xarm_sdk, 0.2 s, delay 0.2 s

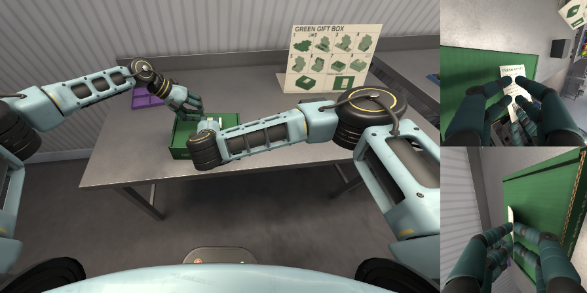R 513 33 134, 82 -1 -57, -57 0 -82, 0, tips 19 -6 130, 19 5 130, -19 5 130, -19 -6 130. L 578 78 139, 7 -67 -74, 8 -74 67, 4, tips 19 10 131, 19 -10 131, -19 -10 132, -19 10 131. Base. Head 0 54. Camera 127 1 559, 58 0 -81, 0 -100 0
right.set_servo_cartesian([513.0, 33.3, 134.3, -124.4, -0.1, -90.4])
right.set_gripper_position(0)
right.move_thumb(18.8, -6.4, 130.1)
right.move_index(18.6, 4.9, 129.6)
right.move_middle(-18.6, 5.4, 129.7)
right.move_ring(-18.6, -5.7, 130.3)
left.set_servo_cartesian([578.0, 78.1, 138.5, 137.9, 0.2, 6.3])
left.set_gripper_position(28)
left.move_thumb(18.7, 9.6, 131.4)
left.move_index(18.6, -10.2, 130.5)
left.move_middle(-18.6, -9.9, 131.5)
left.move_ring(-18.6, 10.2, 131.0)
base.move(0.0, 0.0, 0.0)
head.move(0.1, 54.1)

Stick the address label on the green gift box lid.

right.set_servo_cartesian([507.3, 32.9, 110.9, -127.8, -0.1, -90.4])
right.move_thumb(18.8, 3.3, 125.4)
right.move_index(18.6, -9.8, 121.7)
right.move_middle(-18.6, -9.3, 121.9)
right.move_ring(-18.6, 14.2, 118.4)
left.set_servo_cartesian([572.1, 31.8, 111.0, 137.7, 0.1, 6.4])
left.move_index(18.6, -10.3, 130.5)
left.move_middle(-18.6, -9.8, 131.6)
left.move_ring(-18.6, 10.1, 131.1)
base.move(0.1, 0.1, 0.0)
